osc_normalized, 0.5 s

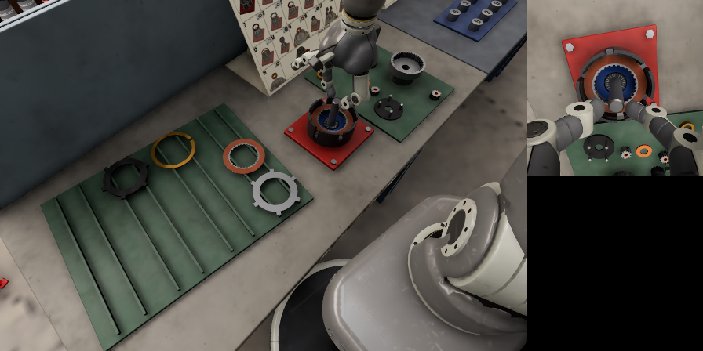R 456 -169 141, 1 0 -100, 100 -7 1, 23, tips 0 -24 176, 30 124 157, 0 22 179, -30 125 157. Base. Camera 137 269 670, 41 -29 -86, -60 -80 -2

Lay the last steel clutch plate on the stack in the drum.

[-0.134, 0.533, -0.036, 0.003, 0.005, 0.049, 0.70, 0.000, 0.000, 0.000, 0.000, 0.000, 0.000, 0.000, 0.000, 0.000, 0.000, 0.000, 0.000, 0.000, 0.000, 0.000]
